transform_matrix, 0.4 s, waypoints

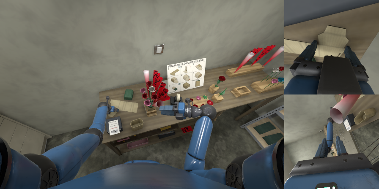R 406 -118 381, 24 90 -38, -16 -35 -92, 30. L 603 279 16, 37 -6 -93, 15 99 0, 94. Base. Head 0 54. Camera 104 0 961, 58 0 -81, 0 -100 0
right matrix: 0.958 -0.157 0.239 0.406 -0.280 -0.346 0.895 -0.118 -0.058 -0.925 -0.376 0.381; gripper: 0.030
left matrix: -0.917 0.150 0.370 0.603 0.139 0.989 -0.056 0.279 -0.374 0.000 -0.927 0.016; gripper: 0.094
base: 0.000 0.000 0.000
head: 0.000 0.949

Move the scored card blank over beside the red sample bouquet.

right matrix: 0.958 -0.157 0.239 0.406 -0.280 -0.346 0.895 -0.118 -0.058 -0.925 -0.375 0.381
left matrix: -0.917 0.148 0.370 0.602 0.138 0.989 -0.054 0.279 -0.374 0.002 -0.927 0.012; gripper: 0.080
head: -0.002 0.948
